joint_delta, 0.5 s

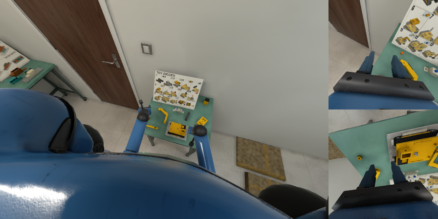R joints -20 -13 110 -6 -81 20, 408 -122 121, 30 0 -95, 1 100 0, 44. L joints 4 -13 101 -18 -41 -155, 511 295 136, 71 26 -65, 35 -94 0, 50. Torso joints 805. Base. Camera 93 18 933, 48 13 -87, 27 -96 0

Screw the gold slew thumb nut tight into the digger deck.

R708608395559341292500 L500499501500500500500 B500500500
